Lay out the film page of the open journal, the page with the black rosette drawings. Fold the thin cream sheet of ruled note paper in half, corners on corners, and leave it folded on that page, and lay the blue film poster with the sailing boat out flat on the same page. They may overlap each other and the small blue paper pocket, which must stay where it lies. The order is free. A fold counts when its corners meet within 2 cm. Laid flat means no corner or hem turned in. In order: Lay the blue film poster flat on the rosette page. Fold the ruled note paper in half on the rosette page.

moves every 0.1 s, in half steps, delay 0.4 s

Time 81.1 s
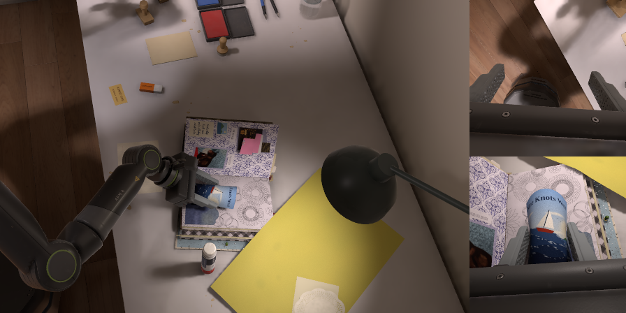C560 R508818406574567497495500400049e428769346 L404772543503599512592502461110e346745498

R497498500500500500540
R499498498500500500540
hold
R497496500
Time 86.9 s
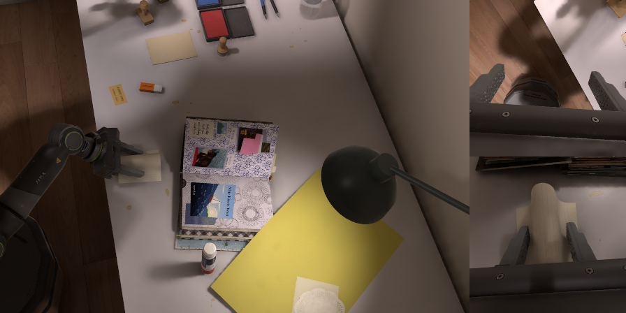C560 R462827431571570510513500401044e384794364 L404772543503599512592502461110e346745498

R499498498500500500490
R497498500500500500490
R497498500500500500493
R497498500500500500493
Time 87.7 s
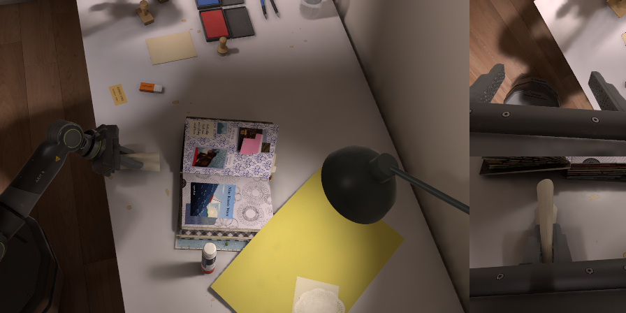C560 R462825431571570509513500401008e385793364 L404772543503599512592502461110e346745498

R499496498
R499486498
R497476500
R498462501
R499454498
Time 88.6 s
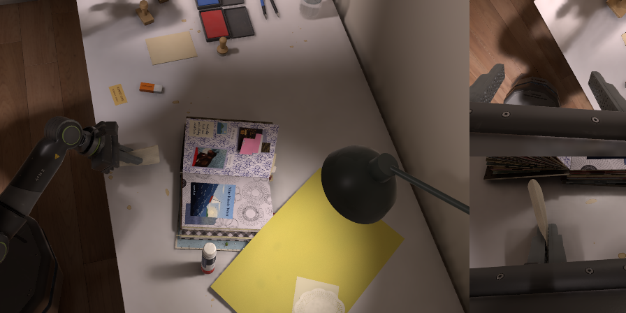C560 R462820431571570510513500401002e386793364 L404772543503599512592502461110e346745498

R512492483504504499500
R527484464507508499500
R544478443510510499500
R556476430514514498500
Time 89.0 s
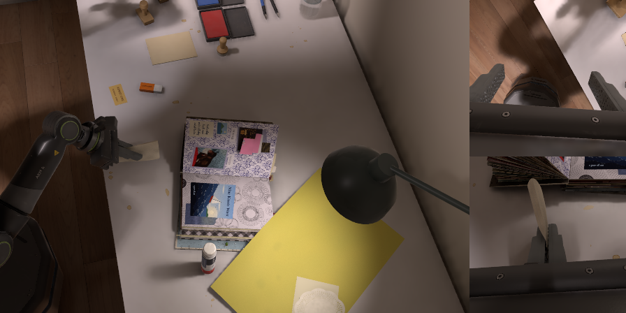C560 R462816431571570509513500401002e388793364 L404772543503599512592502461110e346745498

R563476429517516499500
R568476438516516500500
R572482455517512499500
R578488469519508497500
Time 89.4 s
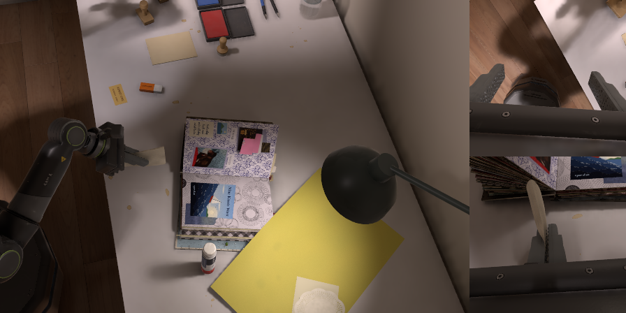C560 R468813424571569509508505400002e397788354 L404772543503599512592502461110e346745498

R585496484522504498500
R593502496523502496500
R598504505525502495500
R596506509523500496500
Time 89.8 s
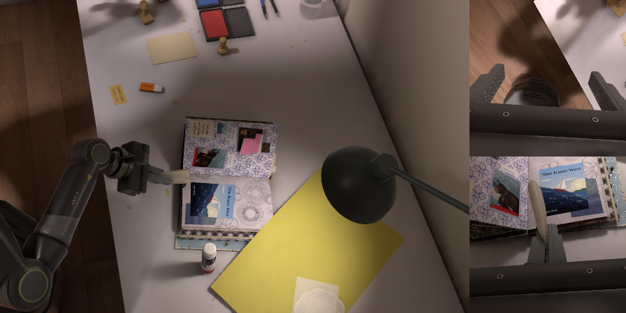C560 R484809411573568510497518402002e417771337 L404772543503599512592502461110e346745498

R586510509520500496500
R572512508517500496500
R548518507512500495500
R525520505
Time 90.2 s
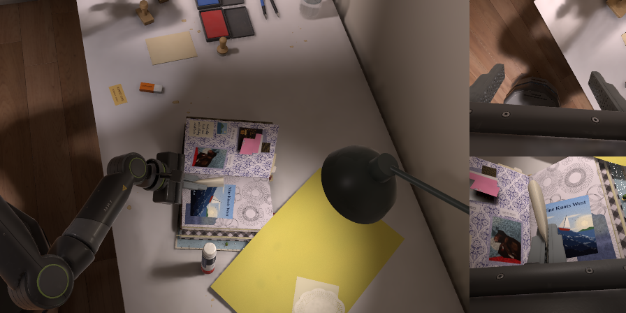C560 R504810409575564519495534406002e429760336 L404772543503599512592502461110e346745498

R509518505502500499500
R504514505502500499526
R501508502
hold
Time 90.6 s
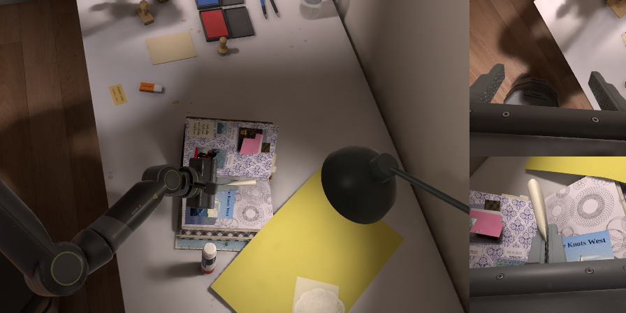C560 R521813411576559527496546411002e433761342 L404772543503599512592502461110e346745498

hold
hold
hold
R496498498498500501517
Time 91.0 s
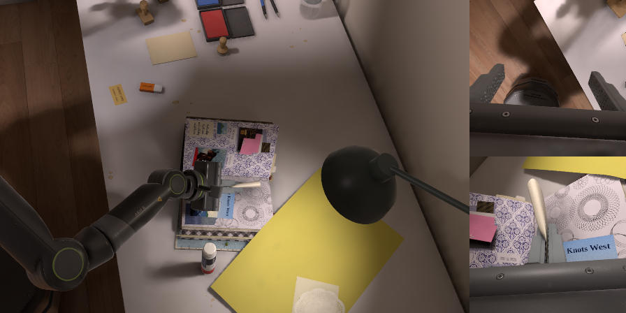C560 R523817412577558527496547412002e433764345 L404772543503599512592502461110e346745498

R496498493491500502500
R497498487483500501519
R497500484479500499500
R497502484477500501518
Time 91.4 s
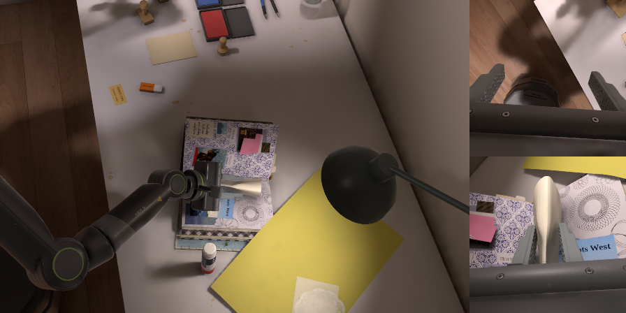C560 R523817412577558527496547412028e433764345 L404772543503599512592502461110e346745498

R497502484477500501500
R497500484480500501518
R496500485480500501500
R497500484477500501519
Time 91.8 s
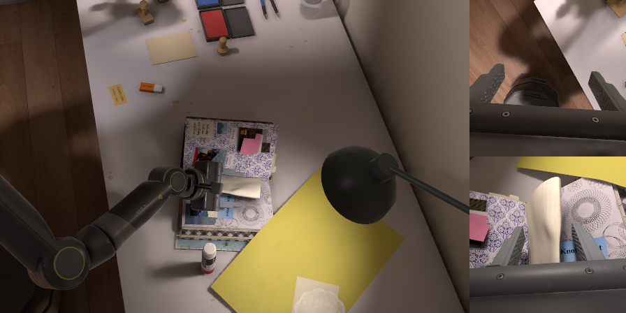C560 R523817410576561521496537407061e433764345 L404772543503599512592502461110e346745498

R497500484477500501500
R497500487480500501500
R497500490487500500500
hold
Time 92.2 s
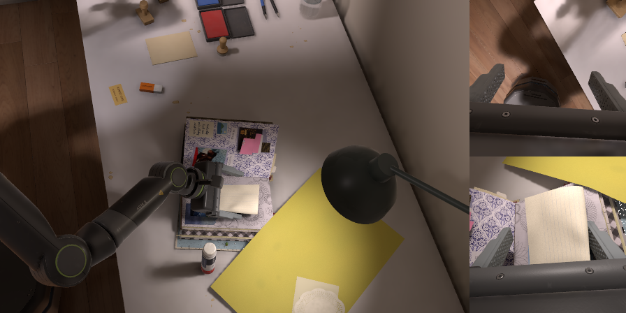C560 R523818406575565511496521402093e434765347 L404772543503599512592502461110e346745498

hold
R497496500
hold
R497486500
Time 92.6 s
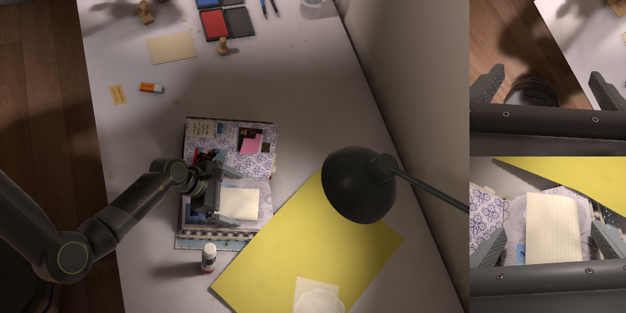C560 R523819404575566502496507400110e434766349 L404772543503599512592502461110e346745498

R497462500
R493440498497500500500
R480426491490500501500
R469432487488500502460
R464458488493502501460
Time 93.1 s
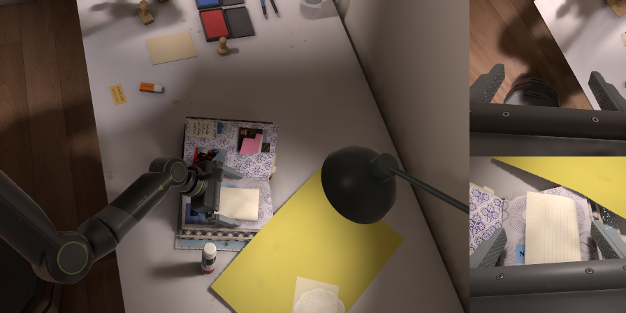C560 R523818404575566501496507400110e434765348 L404772543503599512592502461110e346745498

R463482490496502501460
R461492491498500501500
R467492491501500502460
R482494494500500500460
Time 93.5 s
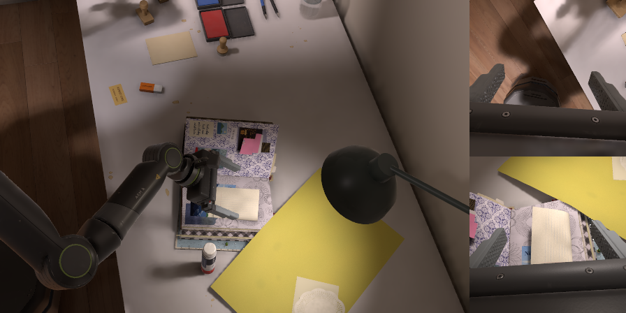C560 R519804402575567498496502400110e438756342 L404772543503599512592502461110e346745498

R493496498500500500460
R497500500500500500460
R499498498500500500460
R497498500500500500460
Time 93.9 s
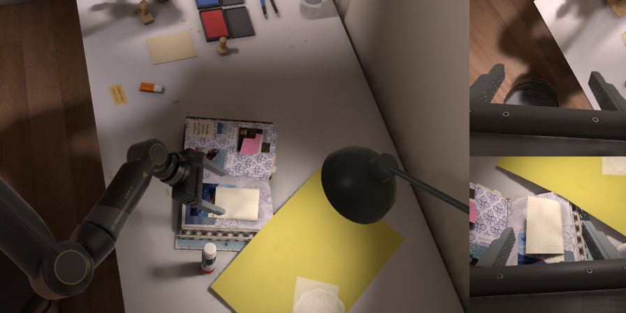C560 R512801400574567496495500400080e437753338 L404772543503599512592502461110e346745498

hold
R497498500500500500460
R499496498500500500460
R499496498500500500466
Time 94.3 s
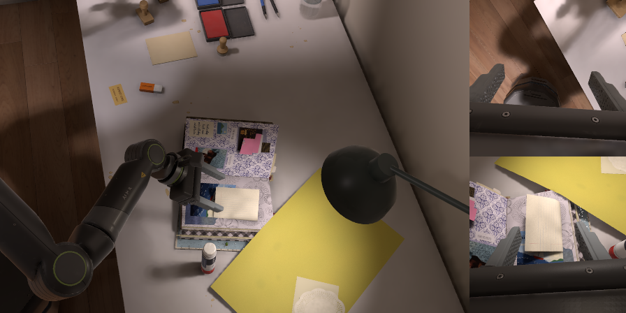C560 R511801400574567496495500400070e437753337 L404772543503599512592502461110e346745498

hold
hold
hold
R533516493500500497500
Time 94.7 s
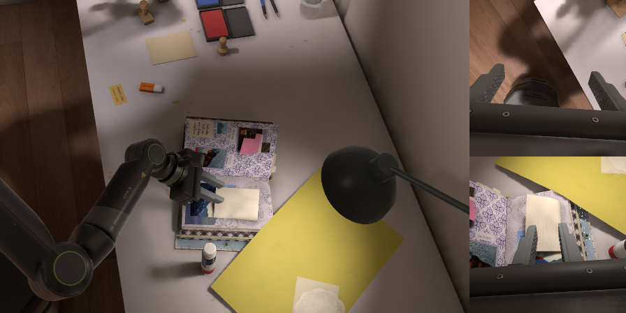C560 R511801400574567496495500400020e437753338 L404772543503599512592502461110e346745498

R571536488
R579546489
R568548491500500497500
R538558492
